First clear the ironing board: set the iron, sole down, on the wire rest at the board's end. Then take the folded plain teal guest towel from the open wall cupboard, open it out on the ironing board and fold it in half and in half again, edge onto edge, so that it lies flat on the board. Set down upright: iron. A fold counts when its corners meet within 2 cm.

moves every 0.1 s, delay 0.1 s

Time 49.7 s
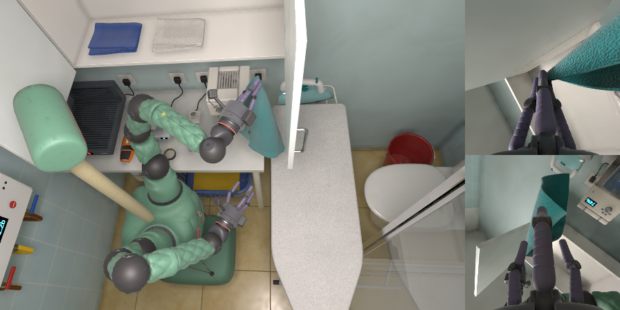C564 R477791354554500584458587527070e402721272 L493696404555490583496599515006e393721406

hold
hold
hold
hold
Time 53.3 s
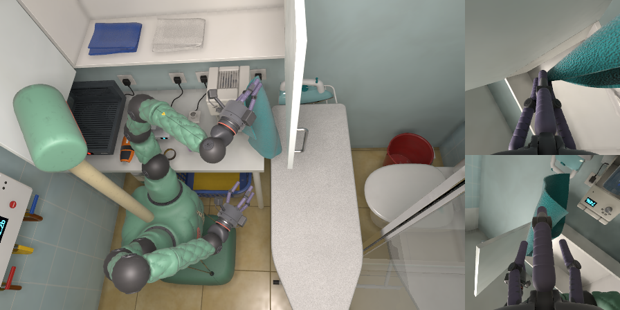C564 R477791354554500584458587527070e402721272 L493696404555490583496599515006e393721406

hold
hold
hold
hold
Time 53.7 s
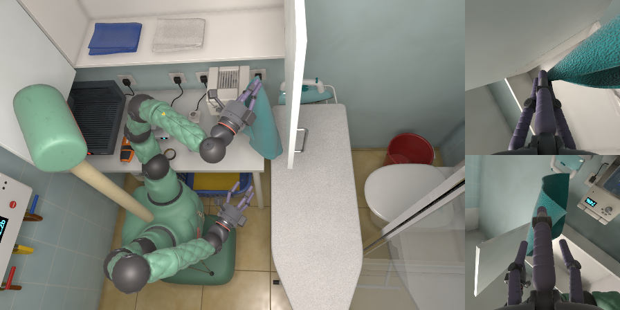C564 R477791354554500584458587527070e402721272 L493696404555490583496599515006e393721406

hold
hold
hold
hold
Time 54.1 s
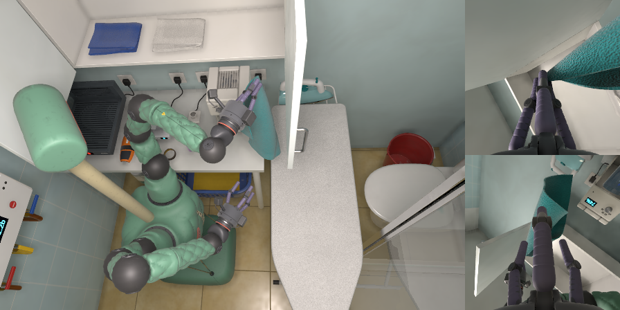C564 R477791354554500584458587527070e402721272 L493696404555490583496599515006e393721406

hold
hold
hold
hold
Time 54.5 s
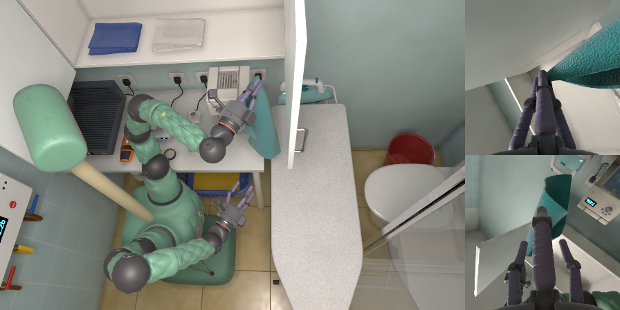C564 R477791354554500584458587527070e402721272 L493696404555490583496599515006e393721406

hold
hold
hold
hold
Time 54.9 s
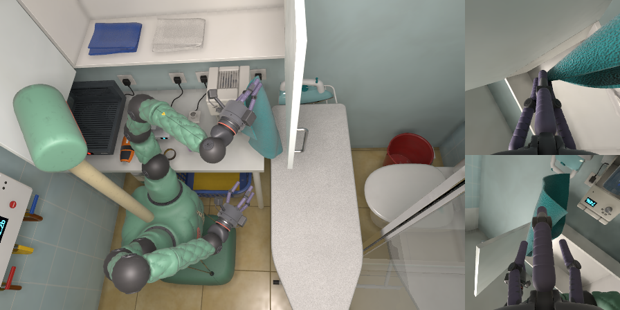C564 R477791354554500584458587527070e402721272 L493696404555490583496599515006e393721406

hold
hold
hold
hold
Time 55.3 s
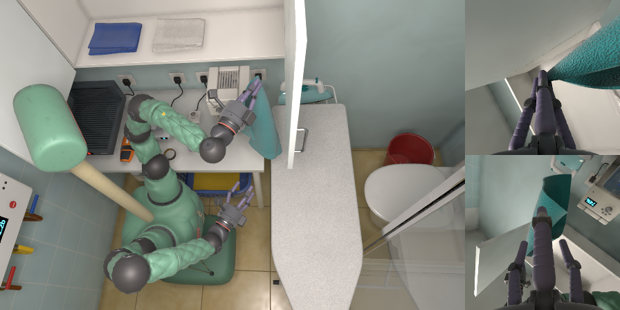C564 R477791354554500584458587527070e402721272 L493696404555490583496599515006e393721406

hold
hold
hold
hold
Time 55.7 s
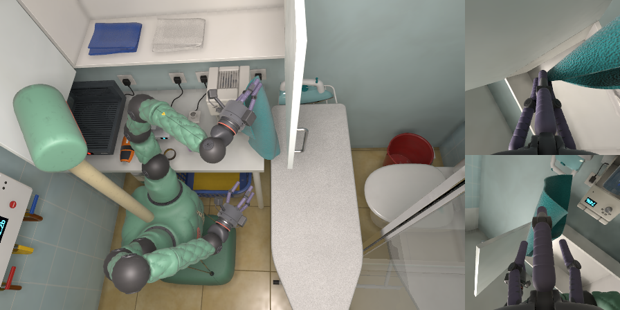C564 R477791354554500584458587527070e402721272 L493696404555490583496599515006e393721406

hold
hold
hold
hold
